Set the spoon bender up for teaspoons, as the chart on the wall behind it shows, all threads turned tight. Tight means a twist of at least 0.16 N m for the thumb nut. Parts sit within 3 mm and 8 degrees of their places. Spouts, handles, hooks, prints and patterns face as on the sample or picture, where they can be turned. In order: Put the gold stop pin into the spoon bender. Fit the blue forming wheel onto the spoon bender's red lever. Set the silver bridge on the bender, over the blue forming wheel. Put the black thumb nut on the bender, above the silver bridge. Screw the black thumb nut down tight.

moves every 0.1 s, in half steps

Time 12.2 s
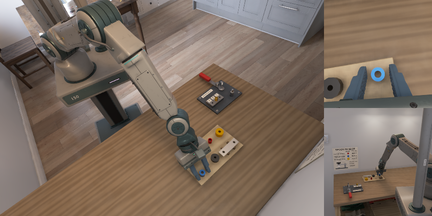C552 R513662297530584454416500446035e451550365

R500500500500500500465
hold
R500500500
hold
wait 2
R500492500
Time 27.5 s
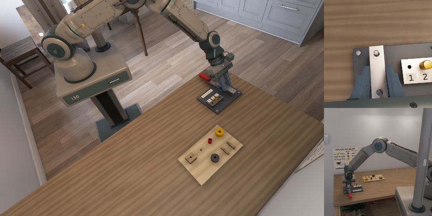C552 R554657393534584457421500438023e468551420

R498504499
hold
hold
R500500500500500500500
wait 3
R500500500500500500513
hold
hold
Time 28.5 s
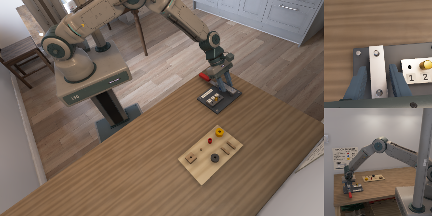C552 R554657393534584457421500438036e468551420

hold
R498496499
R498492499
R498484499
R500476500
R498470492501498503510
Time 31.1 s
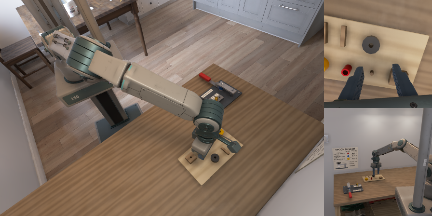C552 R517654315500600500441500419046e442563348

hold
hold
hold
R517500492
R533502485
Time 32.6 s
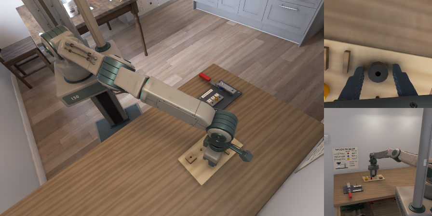C552 R526663312500600500441500419046e451584354

R500500500500500500460
R500500500500500500462
hold
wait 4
R500492500
R500484500
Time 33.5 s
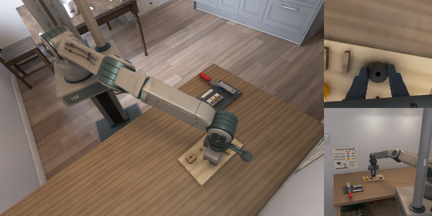C552 R526662312500600500441500419030e452584354

R500472500
R499466502500498500500
R500452507500492500500
R506442518500482500500
R512440545500474500500
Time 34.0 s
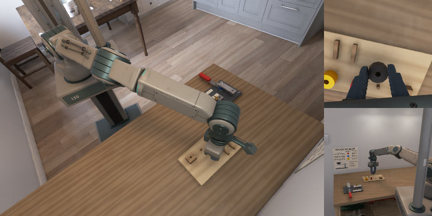C552 R526654313500600500444500417030e450575353

R520450574502470501500
R526470594502468501500
R530488603502468501500
R529498605500468500500
R529498605500466500500e516468536
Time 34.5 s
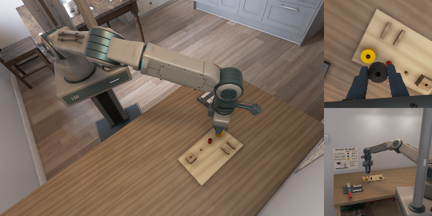C552 R533645336500600500472500404030e451563358

R526500606500466500500
R529500605502468501500
R528500602503468499500
R528500602501468498500
R529500605501466498500
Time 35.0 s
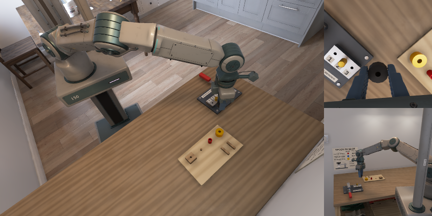C552 R539645361500600500498500400030e457559368

R529500605500466500500
R529500605500468500500
R528500602500468500500
R525502596500470500500
R521508584500474500500
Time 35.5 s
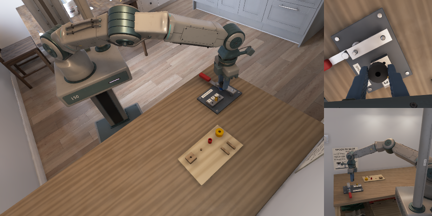C552 R547646390500600500530500405030e464561380

R514516561500480500500
R510520537500484500500
R506514518
hold
hold
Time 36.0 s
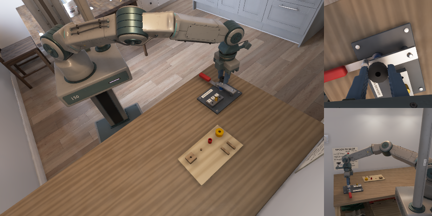C552 R549649400500600500541500409030e467564385

hold
hold
R500500500
R500502500
R498504499
R498508499
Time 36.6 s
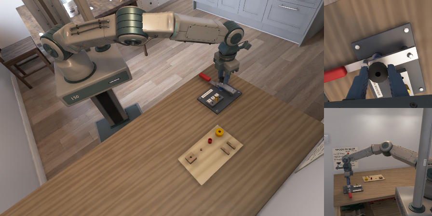C552 R549649399500600500541500409030e467565385

R498510499
R500512500
R500512500
R498512499
R498512499
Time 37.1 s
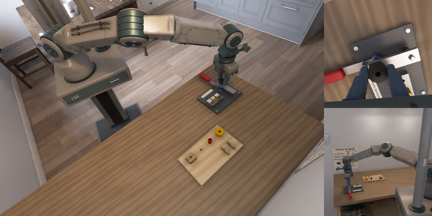C552 R549652399500600500541500409030e467566385

R498510499
hold
hold
R498510499500542500500
R498510499500584500500e501490513
R498510499500604500500
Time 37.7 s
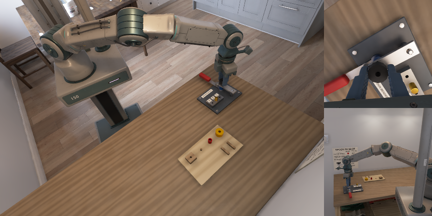C552 R549652399500600500523500403030e467565386

R498510499499606502500
R498512499499608502500
R497512501500610500500
R498512499500608500500e500498504
R497512501499608502500e502506501
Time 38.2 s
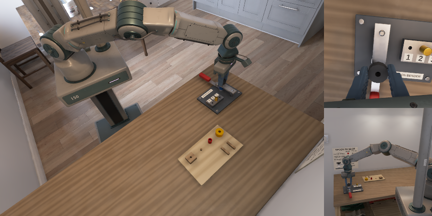C552 R549652399500600500428500431030e468563389

R498512499499608502500e501510498
R497512501500608500500e502506497
R498512499500608500500e502504501
R498512499502608501500e502504504
R498512499502608501500e503508499
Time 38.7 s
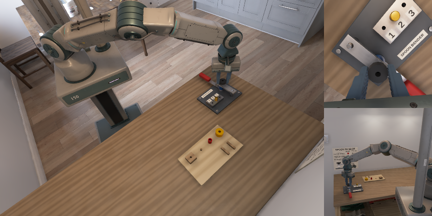C552 R549652399500600500402500519030e468563389

R498512499500608500500e503504502
R498512499499608502500
R498512499499602502500
R498512499500566500500
R498512499500528500500
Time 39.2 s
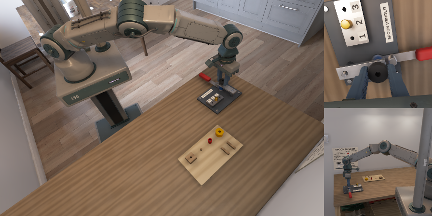C552 R549652399500600500449500586030e468562391

hold
hold
R500500500500500500500
hold
hold
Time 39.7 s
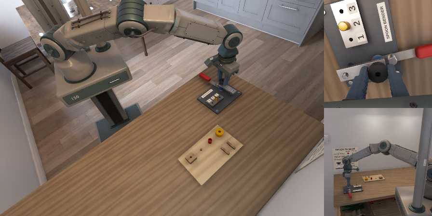C552 R549652399500600500451500587030e468561391

hold
R500506500500500500513
R498510499500492500500
R498510499499456502500
R500504500500416500500
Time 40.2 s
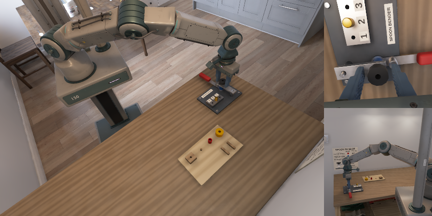C552 R549654399500600500434500576043e468563391

R500500500500394500500
R500498500500388500500
R499498502500388500500
R500500500502390501500
R500500500500390500500
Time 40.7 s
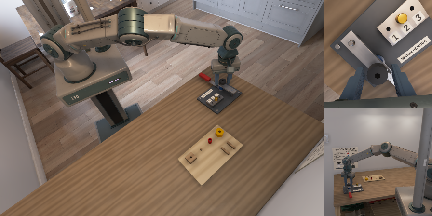C552 R549654399500600500401500487043e467566386

R500500500500390500500
R498500499500388500500
R499500497500388500500
R500500500500390500500
R499500502500390500500
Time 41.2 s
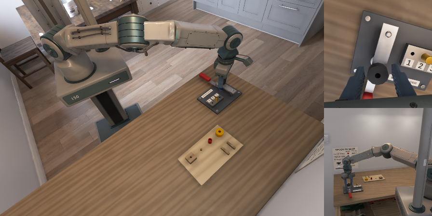C552 R549654399500600500457500410043e467569383

R500500500500390500500
R500498500500388500500
R500498500500388500500
R500500500502390501500
R500500500502390501500
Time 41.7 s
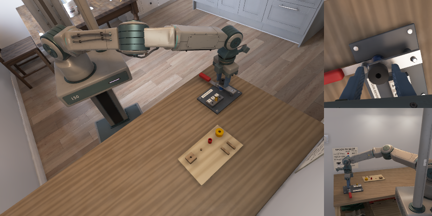C552 R549654399500600500543500410043e467572381

R500500500500390500500
R499500502500388500500
R499500502500388500500
R500500500500390500500
R498500499500390500500
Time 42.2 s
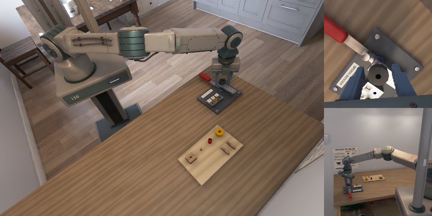C552 R549654399500600500600500496043e466575379

R498500499500390500500
R500500500502388501500
R500498500502388501500
R500498500500390500500
R500500500500390500500
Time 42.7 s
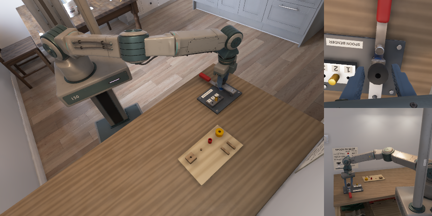C552 R549653399500600500558500581043e466578378

R500500500500396500500
R500500500500432500500
R498500499500472500460
R499500502500496500460
R499500502500508500469
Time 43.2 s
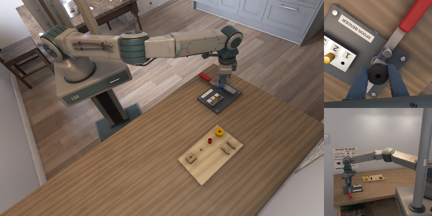C552 R549654399500600500522500598031e466579377

R500500500500546500500
R500500500500586500500
R500500500500608500500
R500500500500612500500
R500500500500614500500
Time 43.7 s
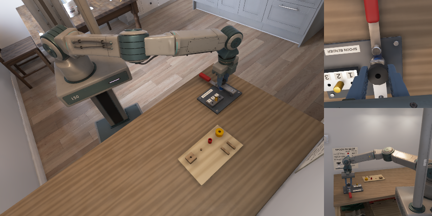C552 R549654399500600500580500561031e466577378

R500500500500614500500
R500500500500614500500
R500500500500612500500
R500500500500612500500
R498500499500612500500
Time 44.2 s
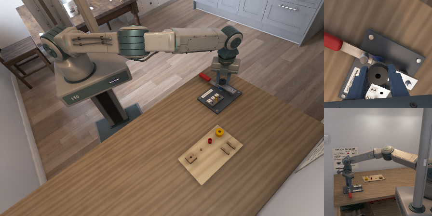C552 R549654399500600500590500456031e466575379

R498500499500614500500e502482508
R498500499499614502500
R497500501499614502500
R497500501500612500500
R497500501500612500500
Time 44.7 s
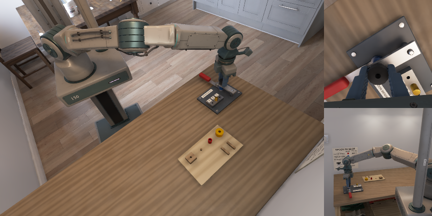C552 R549654399500600500520500402031e467571381

R497500501500612500500
R497500501500614500500
R497500501500614500500
R497500501500612500500
R497500501500612500500
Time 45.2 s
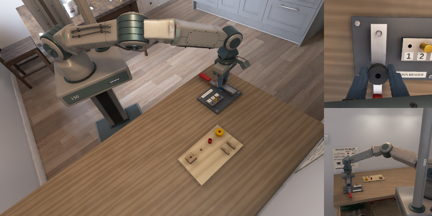C552 R549654399500600500422500438031e467568384

R497500501500614500500
R497500501500614500500
R497500501500612500500
R499500502500612500500
R499500502500612500500e505488522
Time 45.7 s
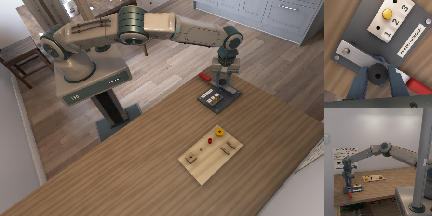C552 R549654399500600500403500524031e468565387

R499500502500614500500
R500500500500614500500
R500500500500606500500
R500500500500568500500
hold
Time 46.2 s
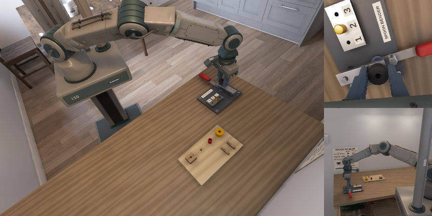C552 R549654399500600500459500591031e468563391

hold
hold
R500500500500500500512
R500500500500492500500
R500500500500454500500
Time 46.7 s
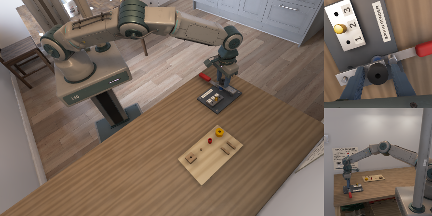C552 R549654399499600500454500589043e468563391

R498500499500412500500
R498500499500390500500
R498500499500386500500
R500500500500386500500
R500500500500386500500
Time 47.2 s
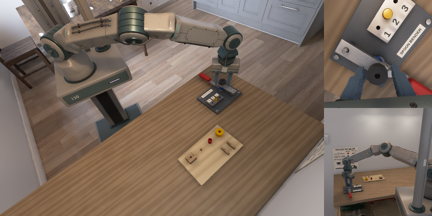C552 R549654399500600500403500522043e468566387

R500498500500386500500
R500500500500386500500
R498500499502386501500
R500500500502386501500
R500498500500384500500
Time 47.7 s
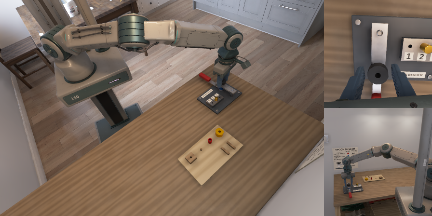C552 R549654399499600500438500422043e467569384

R500500500500384500500
R500500500500386500500
R500500500500386500500
R499500502501386498500
R500500500502386501500
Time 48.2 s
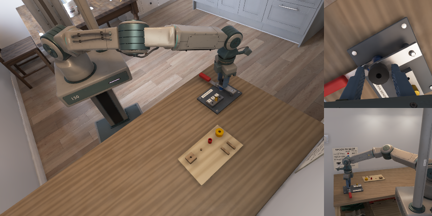C552 R549654399500600500534500406043e467572381

R498500499500386500500
R500500500500386500500
R499500502500386500500
R500500500500386500500
R500500500500384500500
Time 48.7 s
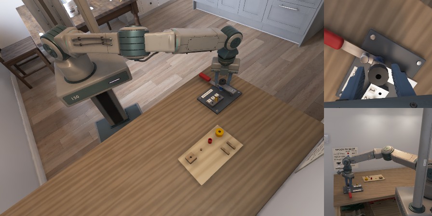C552 R549654399500600500598500480043e466575379

R498498499502386501500
R498500499502386501500
R500500500500386500500
R500500500500386500500
R500498500500386500500
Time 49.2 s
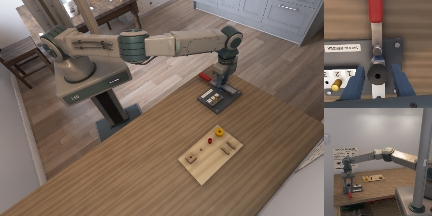C552 R549654399500600500568500573043e466578378

R500500500500386500500
R500500500500392500500
R500500500500430500500
R500500500500472500460
R500500500500494500460
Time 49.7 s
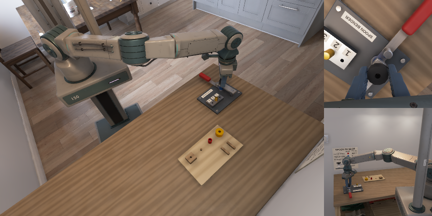C552 R549654399500600500513500599031e466579377

R500500500500508500468
R499500502500546500500
R499500502500586500500
R499500502500608500500
R499500502500612500500
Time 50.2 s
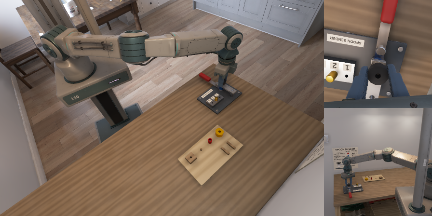C552 R549654399500600500567500574030e466578378

R499500502500614500500
R499500502500614500500
R500500500500612500500
R500500500500612500500
R500500500500614500500
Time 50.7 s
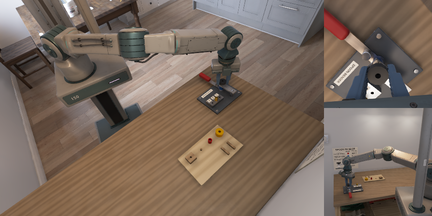C552 R549654399500600500600500493030e466576379

R500500500500614500500
R499500502500612500500e503480511
R499500502500612500500
R499500502500614500500
R499500502500614500500
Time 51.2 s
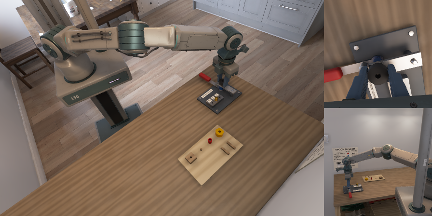C552 R549654399500600500538500408030e467572381

R499500502500612500500
R497500501500612500500
R498500499500614500500
R497500501500614500500
R499500502500612500500
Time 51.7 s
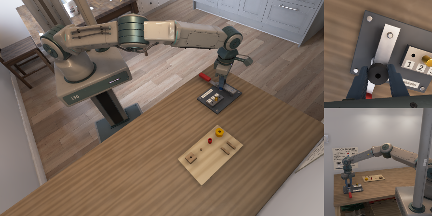C552 R549654399500600500442500418030e467569383

R499500502500612500500
R499500502500612500500
R499500502500614500500
R497500501500614500500
R498500499500612500500
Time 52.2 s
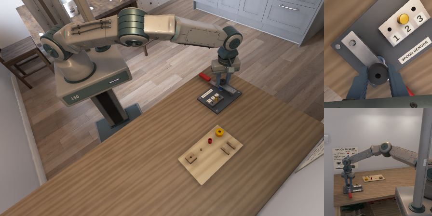C552 R549654399500600500400500505030e467566386

R498500499500612500500
R498500499500614500500
R498500499500614500500
R498500499500606500500
R498500499500568500500
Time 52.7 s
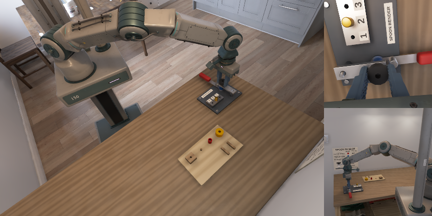C552 R549654399500600500447500585030e468564390

hold
hold
R500500500500500500500
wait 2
R498500499500498500512
R498500499500492500500
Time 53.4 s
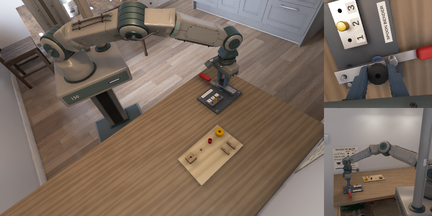C552 R549654399500600500451500587030e468564390

R498500499500456500500
R498500499500416500500
R498500499500392500500
R500500500500388500500
R500500500500390500500
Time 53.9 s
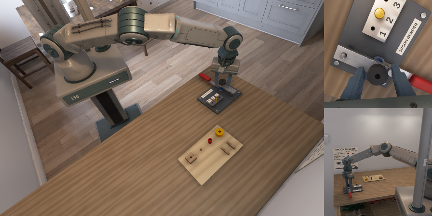C552 R549654399499600500403499526042e468566387

R500500500500390500500
R499500502500388500500e500508493
R500498500500388500500
R500498500501390498500
R498500499500390500500
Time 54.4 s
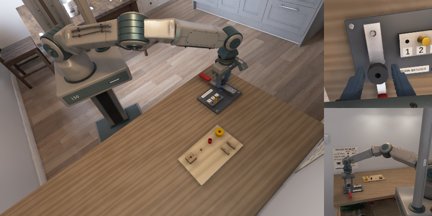C552 R549654399500600500425500434042e467568384

R500500500500388500500
R500500500500388500500
R501500498500390500500
R500500500500390500500
R499500502502390501500
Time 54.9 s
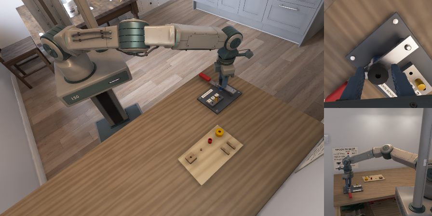C552 R549654399500600500515500401042e467572382

R499500502502390501500
R501498498500390500500
R500500500500388500500
R500500500500388500500
R500500500500388500500
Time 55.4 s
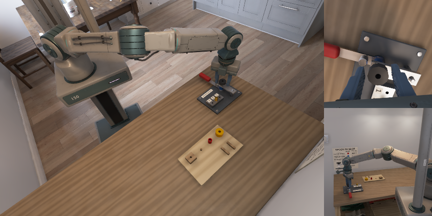C552 R549654399500600500591500458042e466575380

R499498502500390500500
R497500501502390501500
R498500499502390501500
R499500497500388500500
R500500500500388500500
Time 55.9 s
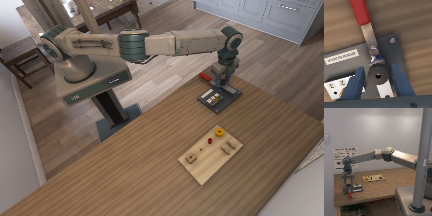C552 R549654399500600500585500553042e466577378

R499500502500390500500
R500500500500390500500
R500500500500396500500
R500500500500432500500
R500500500500472500460
